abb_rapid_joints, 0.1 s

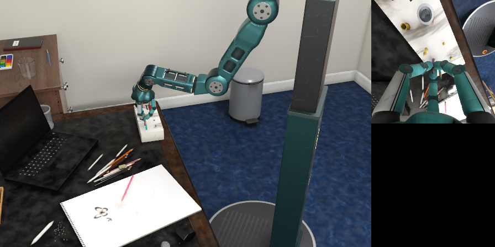R joints -10 20 79 -25 -67 -140, 549 42 92, 0 0 -100, -90 44 0, 2, tips 0 -10 151, 8 5 152, -8 5 152. Torso joints 743. Base. Camera -239 1485 1145, 32 -77 -56, -93 -37 -1
MoveAbsJ [-10.3,19.6,79.1,-24.7,-66.9,-140.1], vmax, fine, tool0;
g_MoveTo 2.0;
Set_thumb [0.0,-9.8,151.3];
Set_index [7.9,4.6,151.5];
Set_middle [-7.8,4.5,151.5];
Set_torso [742.9];
Set_base [0.0,0.0,0.0];

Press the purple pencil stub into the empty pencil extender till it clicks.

MoveAbsJ [-10.3,20.3,86.0,-23.6,-73.8,-143.4], vmax, fine, tool0;
g_MoveTo 0.0;
Set_thumb [0.0,1.3,145.2];
Set_index [-7.4,-4.1,141.4];
Set_middle [7.5,-4.1,141.4];
